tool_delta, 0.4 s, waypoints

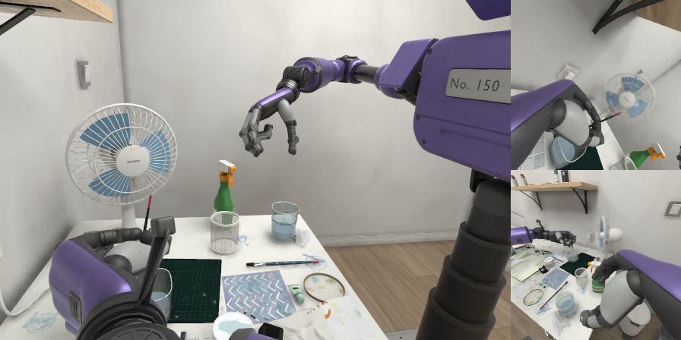R 83 244 951, 18 83 -53, -93 -2 -36, 100, tips 26 18 218, 42 145 219, 12 145 220, -17 71 115, -37 68 104. L -194 316 488, 14 21 97, 99 -6 -13, 0, tips 28 -69 196, 32 -93 199, 12 -78 113, -17 -74 100, -38 -72 91. Camera 1247, 2 33 95, 100 -7 0

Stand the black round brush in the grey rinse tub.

R500500500t500500500i500500500m500500500r500500500l500500500 L455492493503502489500t501497499i501504498m500501502r500500502l501501502
